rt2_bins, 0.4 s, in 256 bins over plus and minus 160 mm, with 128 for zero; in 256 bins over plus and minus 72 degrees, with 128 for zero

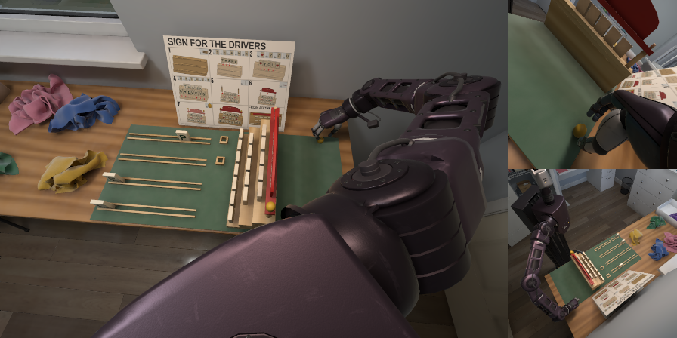R 334 -478 53, 0 0 -100, 44 90 0, 34, tips 12 16 104, 20 63 106, 5 62 105, -8 34 55, -18 32 50. Base. Head -32 64. Camera 103 -37 656, 37 -23 -90, -53 -85 0

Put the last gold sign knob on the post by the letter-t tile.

0 127 127 115 128 128 128 148 128 128 128 128 128 128 128 128 128 128 128 128 128 128 128 128 128 128 128 128
